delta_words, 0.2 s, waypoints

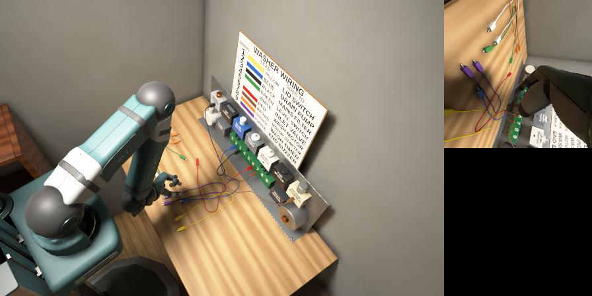R -96 1020 556, 73 67 11, -15 0 99, 15, tips 15 26 124, 15 68 125, 6 43 74. Base. Camera 1134, 6 80 59, 100 -7 0

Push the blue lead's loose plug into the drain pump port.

R right 8 down 23 away 1 cw 2 tipleft 2 close 1t500501500i500499500m500500500 B500500500
